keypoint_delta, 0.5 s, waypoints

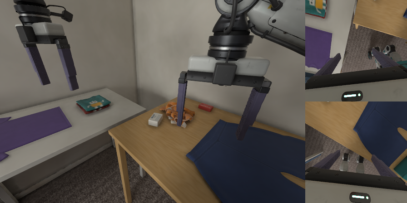R 139 193 251, 0 100 0, 93 0 -37, 128. L -308 126 391, 0 100 0, 93 0 -37, 128. Base. Head 22 26. Camera 1201, 0 44 90, 100 0 0

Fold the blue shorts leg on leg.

R501500500500499500500499500 L500499500501500501501500501 B532496355
